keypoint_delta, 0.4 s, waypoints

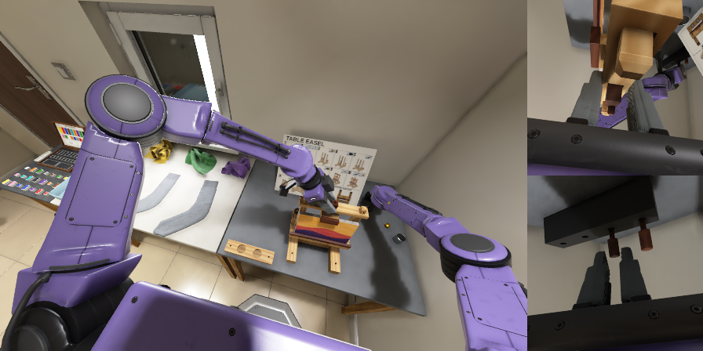R 579 708 486, 53 64 56, -73 1 68, 16. L 208 477 284, 62 77 -14, 22 -1 97, 31. Base. Camera 787, 0 76 64, 100 0 0

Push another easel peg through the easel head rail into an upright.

R497455496494498508518499486 L500516499493501470507500530 B500500500
